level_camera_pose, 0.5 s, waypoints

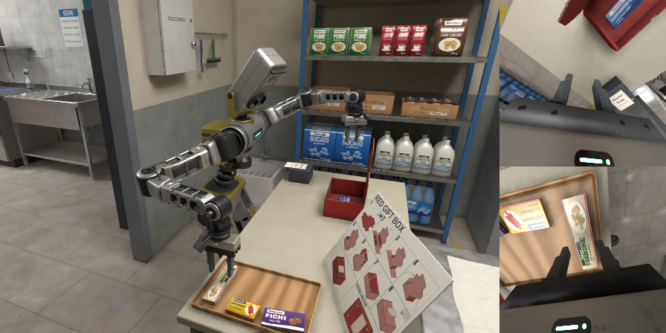R -88 636 778, 0 100 0, -94 0 35, 50. L 495 448 1496, 0 100 -1, -99 0 -17, 38. Base. Camera 700, 0 36 93, 100 0 0
R478659445500600500406500535050 L624612624500600499401500483038 B500500500

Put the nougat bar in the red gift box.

R478670444500600500407500536050
